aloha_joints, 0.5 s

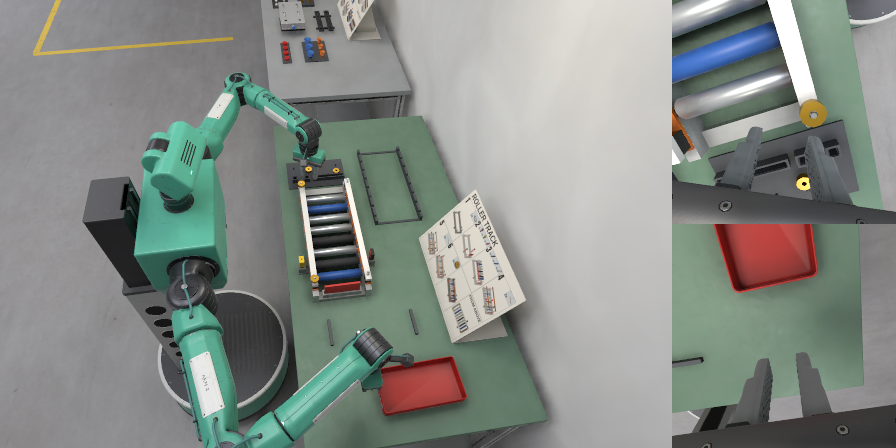R joints 94 80 -84 109 -86 99 -149, 488 -478 191, 0 0 -100, -2 -100 0, 22. L joints 92 70 -88 126 93 -93 -63, 453 319 145, 0 -1 -100, -87 49 0, 39. Torso joints 608. Base. Camera 312 -827 1350, 13 59 -80, 98 -18 3
[1.607, 1.214, -1.533, 2.194, 1.628, -1.614, -1.106, 0.36, 1.644, 1.398, -1.460, 1.906, -1.497, 1.737, -2.604, 0.20, 0.608, 0.000, 0.000, 0.000]

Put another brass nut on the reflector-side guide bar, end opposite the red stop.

[1.576, 1.414, -1.533, 2.044, 1.589, -1.605, -0.751, 0.36, 1.647, 1.396, -1.457, 1.903, -1.495, 1.742, -2.604, 0.20, 0.606, 0.000, 0.000, 0.000]
